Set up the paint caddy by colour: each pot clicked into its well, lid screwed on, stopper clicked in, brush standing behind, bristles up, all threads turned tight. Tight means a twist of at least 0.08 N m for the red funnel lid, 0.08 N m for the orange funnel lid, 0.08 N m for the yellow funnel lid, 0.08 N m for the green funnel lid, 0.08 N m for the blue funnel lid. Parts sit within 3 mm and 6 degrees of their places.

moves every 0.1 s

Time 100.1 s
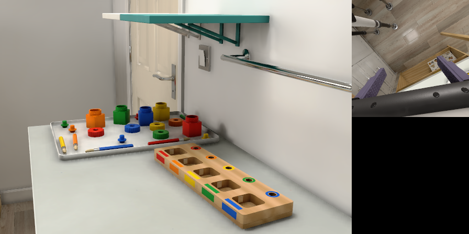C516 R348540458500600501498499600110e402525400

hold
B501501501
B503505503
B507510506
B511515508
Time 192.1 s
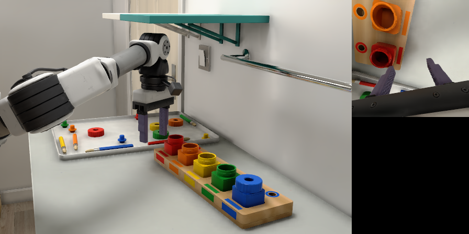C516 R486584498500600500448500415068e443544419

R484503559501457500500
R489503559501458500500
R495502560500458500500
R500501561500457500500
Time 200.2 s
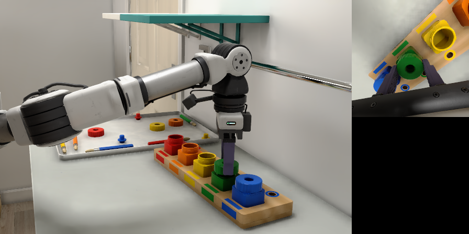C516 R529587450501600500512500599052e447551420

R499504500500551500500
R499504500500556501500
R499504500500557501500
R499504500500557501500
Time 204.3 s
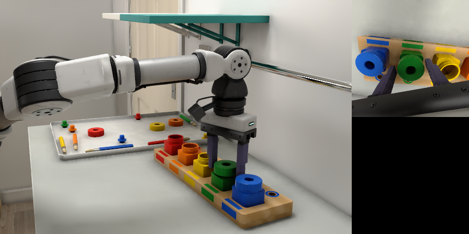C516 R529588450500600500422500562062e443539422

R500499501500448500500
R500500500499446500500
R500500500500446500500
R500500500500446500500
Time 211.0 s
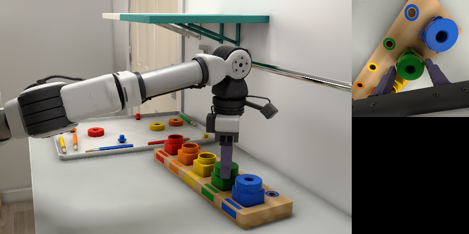C516 R529588450500600500493500400063e445548420

R500499500500443500500
R500500500500443500500
R500500501500443500500
R500500501500444500500
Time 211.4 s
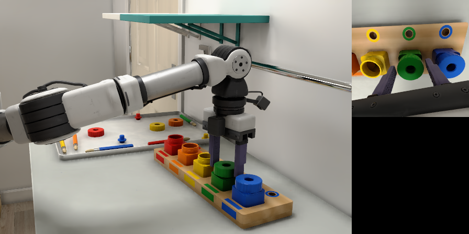C516 R529588450500600500569500428063e446551419

R500500500500452500500
R500500500500463500497
R500500500500479500496
hold
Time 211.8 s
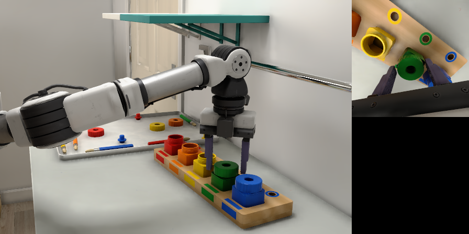C516 R529588451500600500597500474063e447552419

R500500500500499500500
R500500500500500500497
hold
R500500499500500500497
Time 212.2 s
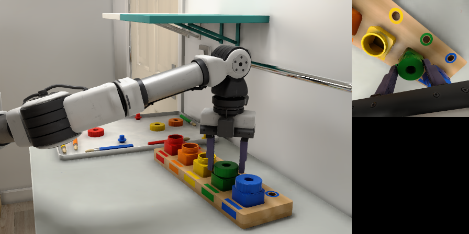C516 R529588451500600500597500475056e447552419

hold
R500500500500500500497
hold
R500500500500502500500
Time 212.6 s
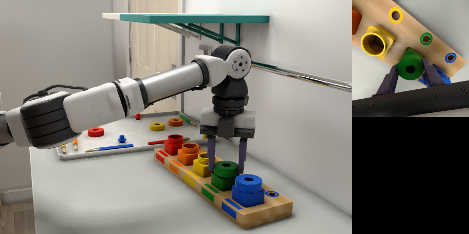C516 R529588450500600500597500475052e447552419

R500500500500513500500
R500500500500527500500
R500500500500540500500
R500500500500549500500
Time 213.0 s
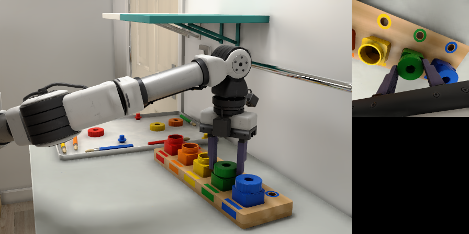C516 R529588450500600500582500443052e446551419

R500501500500553500500
R500501500500554500500
R500501500500554500500
R500501500500554500500
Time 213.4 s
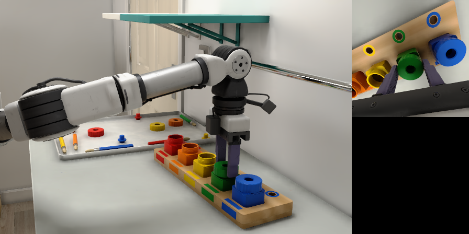C516 R529588450500600500519500402052e446549420

R500501500500554500500
R500501500500554500500
R500501500500554500500e499497500
R500502500500554500500
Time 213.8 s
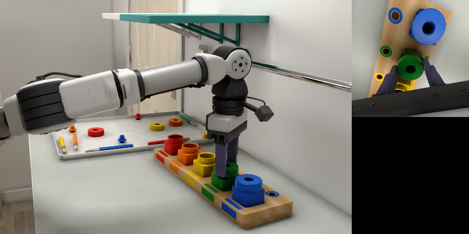C516 R529588450500600500444500417052e445546420

R500502500500553500500
R500502500500553500500
R500502500500554500500
R500502500500554500500
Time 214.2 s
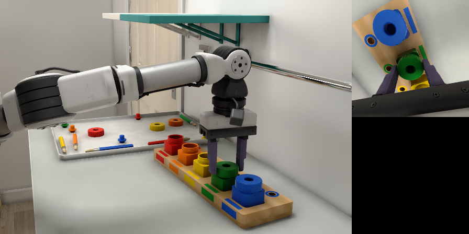C516 R529589450500600500402500481052e444544421

R500502500500554500500
R500502500500553500500
R500502500500546500500
R500502500500536500500
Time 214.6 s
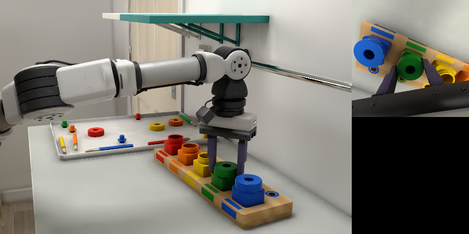C516 R529589451500600500414500551053e443540422

R500501500500520500496
R500501500500508500508
hold
hold
hold
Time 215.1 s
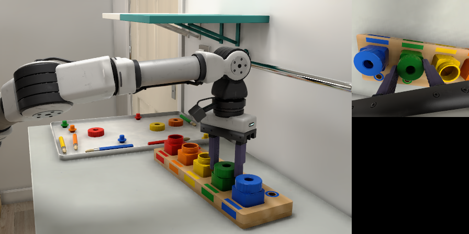C516 R529589451500600500425500566052e443539422

hold
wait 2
R500501499500500500512
hold
hold
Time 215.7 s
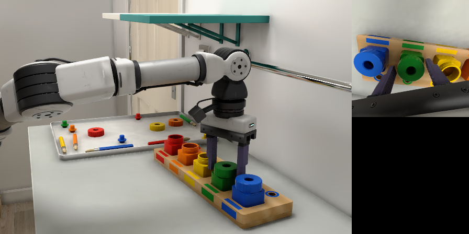C516 R529589450500600500425500566064e443539422

hold
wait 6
R500495500
R500489500
R500486500
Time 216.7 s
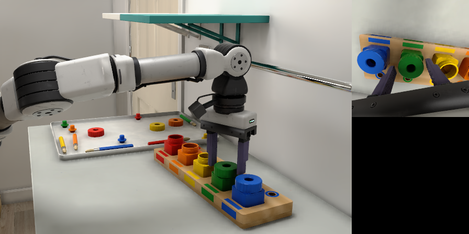C516 R529586450500600500425500566064e443538423

R500487500
R498491503500496500500
R494497508500491500500
R485500517500479500500
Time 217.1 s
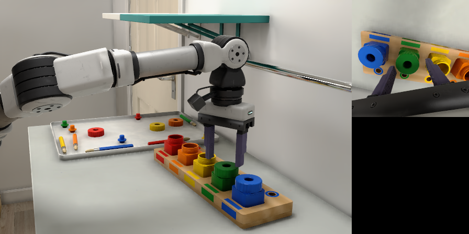C516 R527583453500600500419500559064e442537423

R477501527500467501500e495510488
R471501534500458501500e495514486
R468501537500453500503e495510489
R466500538500451500500e495505492
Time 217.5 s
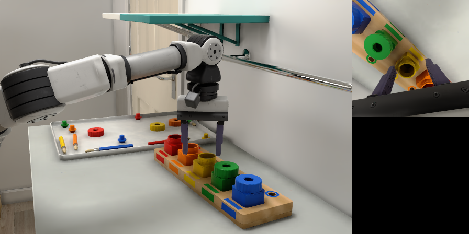C516 R514583467501600500400501500065e440540418

R466500538500451501500e499506495
R467501537500451501500
R467501537500450501500
R466501537501450501500
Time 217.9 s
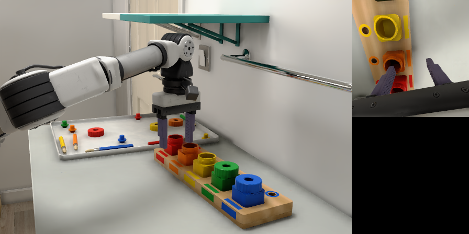C516 R500583482501600499426500433067e440543417

R466501537501451501500
R467501537500451501503
R467500537500450501500
R467500537501450501500
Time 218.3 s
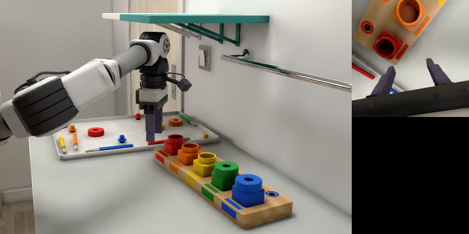C516 R486584498501600499489499401068e444546419

R467500537501451501500
R467500537500451501500e514499518
R468500538500451501500e514496521
R468501538501451501500e518502524
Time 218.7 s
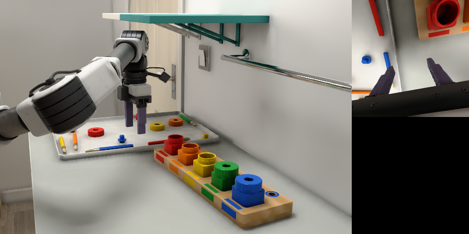C516 R472584514500600499558499418070e450547427

R468501538501452501500
R467500539501457500500
R466500542500464500500
R465500546500474500500
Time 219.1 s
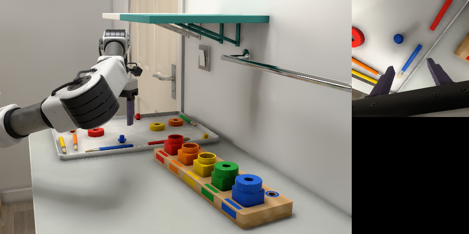C516 R458584531501600500593499464070e459549441

R465500548500483501500
R464500549501489501500
R465501550501492500500
R469504547e506495553
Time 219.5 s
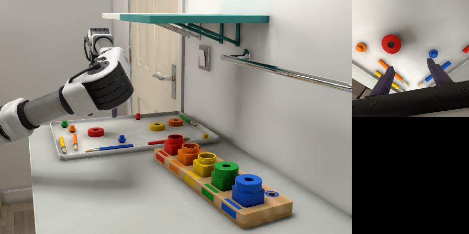C516 R442584552500600500598500480070e464544463

R474508541500499500500e506504548
R483516527e505510532
R491522514
R497520505
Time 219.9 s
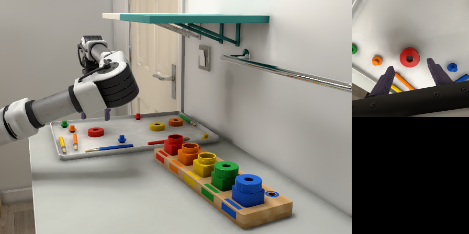C516 R436591562500600500598500480070e466547478

R499514501
R500508500
hold
hold
hold
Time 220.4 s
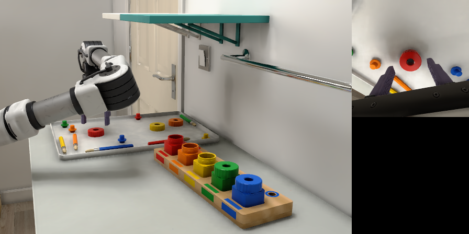C516 R436594562500600500598500480070e467548478

R500503500
R501508500
R501515500
R500518499
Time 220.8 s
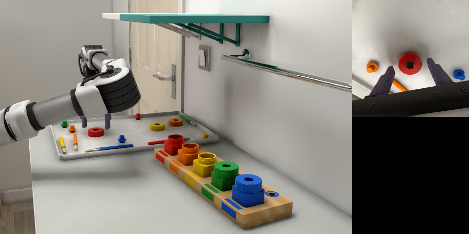C516 R436598562500600500598500480070e467550478

R500515499
R500510500
R500505500
hold
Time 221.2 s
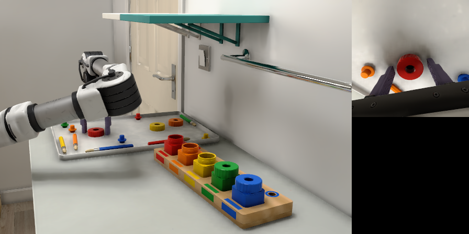C516 R436602562500600500598500480070e468552478

hold
R500500500500500500479
hold
hold
hold
